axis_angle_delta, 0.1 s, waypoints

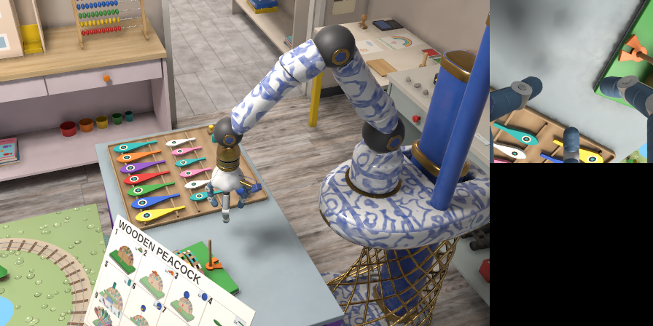R 489 -48 139, 2 2 -100, 99 11 2, 64, tips 0 -40 147, 34 20 146, -35 20 146. Base. Camera 836 960 1140, -29 -73 -62, -94 35 2

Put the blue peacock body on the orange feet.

position: -2.0 -3.0 -1.0; rotation: 0.00 0.29 -0.96 1.8; gripper: 6.4; thumb: 0.0 0.0 0.0; index: -0.1 0.0 0.0; middle: 0.1 -0.1 0.0
base: 0.0 -0.1 0.0
